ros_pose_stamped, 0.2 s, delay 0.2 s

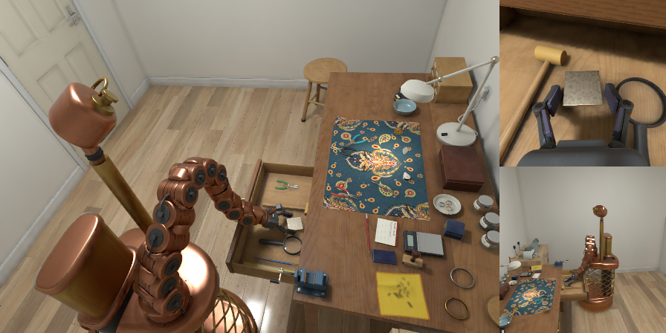R 403 454 22, 78 25 -57, 31 -95 0, 74. Camera 587 -269 1256, -27 61 -74, 96 25 -15
pose: {position: {x: 0.4031, y: 0.4536, z: 0.0216}, orientation: {x: -0.876, y: -0.141, z: -0.456, w: 0.072}}
gripper: {position: 0.0740}

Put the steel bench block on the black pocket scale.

pose: {position: {x: 0.4031, y: 0.4533, z: 0.0210}, orientation: {x: -0.876, y: -0.141, z: -0.456, w: 0.072}}
gripper: {position: 0.0480}
